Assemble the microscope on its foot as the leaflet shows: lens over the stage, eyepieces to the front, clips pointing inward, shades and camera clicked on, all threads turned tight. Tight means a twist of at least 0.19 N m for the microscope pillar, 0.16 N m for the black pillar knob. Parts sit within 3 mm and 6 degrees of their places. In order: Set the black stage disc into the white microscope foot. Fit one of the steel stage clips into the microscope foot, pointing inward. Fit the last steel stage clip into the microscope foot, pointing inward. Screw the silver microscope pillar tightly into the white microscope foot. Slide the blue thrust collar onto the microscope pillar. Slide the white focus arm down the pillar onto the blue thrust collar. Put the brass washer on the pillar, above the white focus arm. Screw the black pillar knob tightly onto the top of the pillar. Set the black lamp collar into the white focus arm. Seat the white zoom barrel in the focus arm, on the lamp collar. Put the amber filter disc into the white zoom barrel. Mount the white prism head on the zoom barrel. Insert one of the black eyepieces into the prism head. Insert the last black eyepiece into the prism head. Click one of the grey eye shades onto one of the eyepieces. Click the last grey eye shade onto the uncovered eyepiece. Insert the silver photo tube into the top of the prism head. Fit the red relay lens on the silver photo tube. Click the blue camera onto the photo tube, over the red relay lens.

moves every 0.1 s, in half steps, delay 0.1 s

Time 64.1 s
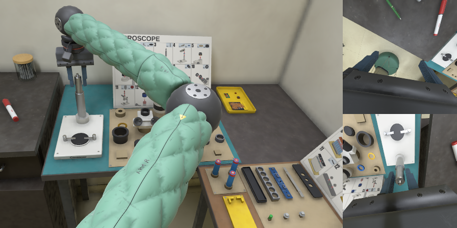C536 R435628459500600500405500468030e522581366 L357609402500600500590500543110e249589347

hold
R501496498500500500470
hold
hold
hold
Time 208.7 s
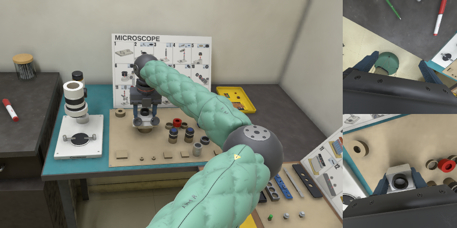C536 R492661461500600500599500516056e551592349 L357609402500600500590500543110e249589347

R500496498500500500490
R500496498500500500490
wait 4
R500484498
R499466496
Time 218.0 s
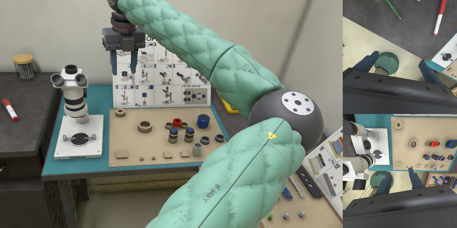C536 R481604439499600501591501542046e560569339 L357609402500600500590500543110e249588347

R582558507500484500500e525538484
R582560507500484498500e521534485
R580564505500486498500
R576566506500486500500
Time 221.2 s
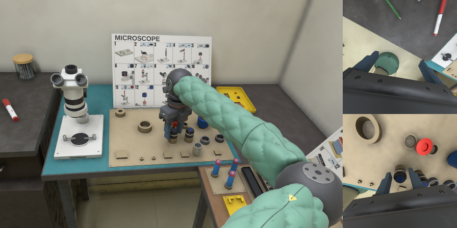C536 R519662443500600500577500564046e572594328 L358609402500600500590500543110e249589347

R500496498500500500460
R498496499500500500460
R498496499500500500460
R500496498500500500467
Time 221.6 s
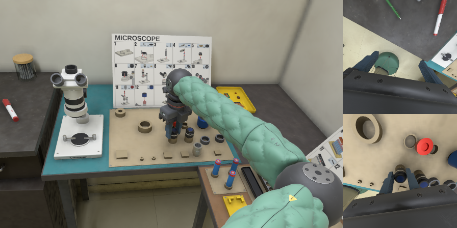C536 R519662443500600500577500564031e572594328 L357609402500600500590500543110e249589347

hold
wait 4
R498484499
R498466499
R497438497e490478511
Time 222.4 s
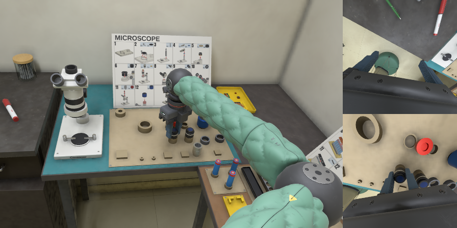C536 R519662443500600500577500564030e572594328 L358609402500600500590500543110e249589347

R494416491502502500500e494470508
R481402482505504503500e500468498
R468404469507506504500
R454416456512508505500
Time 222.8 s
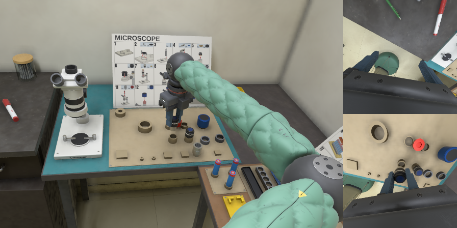C536 R518645442499600502578499562030e574587326 L358609402500600500590500543110e249590347

R442426446514510507500
R435442438516510508500
R431450435519512510500e517492475
R427452437519512512500e517492475
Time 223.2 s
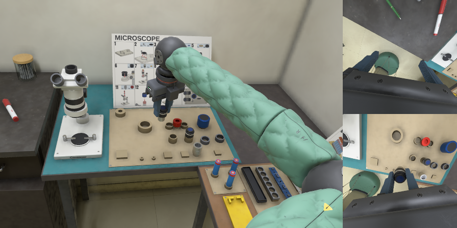C536 R504628429494599516583496555030e580583316 L357609401500600500590500543110e249590347

R423450438519512512500e510492483
R422452443519514512500e502494493
R419446448519514512500e498492500
R415444455519514512500e491488513
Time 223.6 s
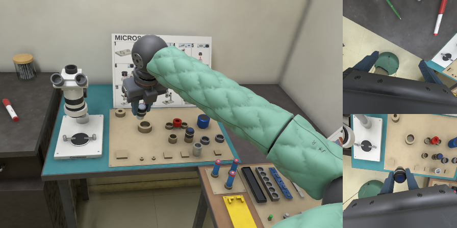C536 R487618416489594531589495546030e583580311 L357609401500600500590500543110e249589347

R412444462521514511500e485488522
R408442469523514511500e477482532
R409444473523514511500e471482540
R409442481521514511500e464478548
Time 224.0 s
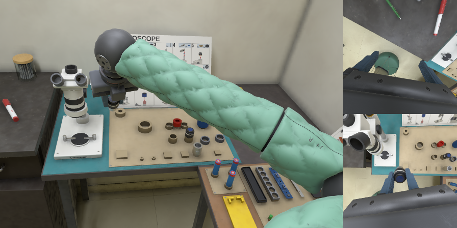C536 R468606409486587548594496535030e579576316 L357609401500600500590500543110e249589347

R408440487521514511500
R405438490523514511500
R408444496523514511500
R417464508519512510500e443484563
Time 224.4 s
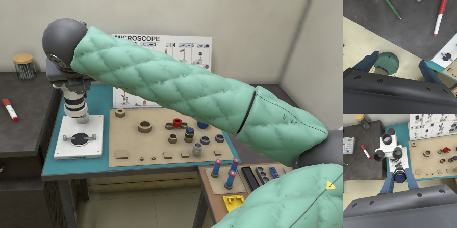C536 R447593406486576563597499523030e569569328 L357609402500600500590500543110e249589347

R431484521516510508500e446494558
R459502525e462504540
R486512520504502501500
R500508510
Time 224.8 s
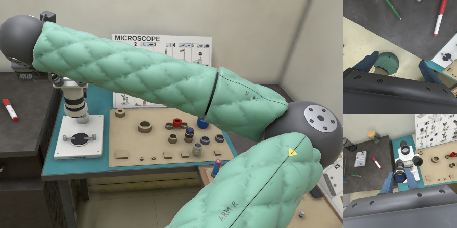C536 R435591411487569571598501517030e561568336 L357609402500600500590500543110e249589347

hold
hold
hold
hold
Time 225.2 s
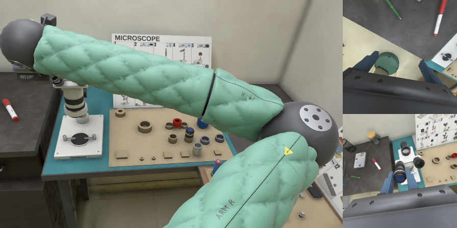C536 R435592412487569571599501517030e561568337 L357609401500600500590500543110e249589347

hold
hold
R503498497
hold
hold
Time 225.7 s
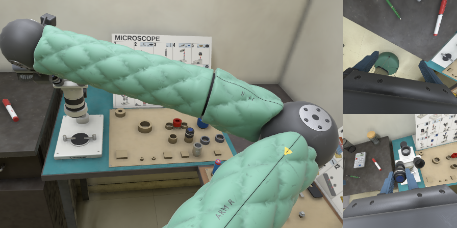C536 R435592412487569571599501517030e561569336 L357609402500600500590500543110e249589347

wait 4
R500498500500500502500
R500498502
R501500504
R501502504
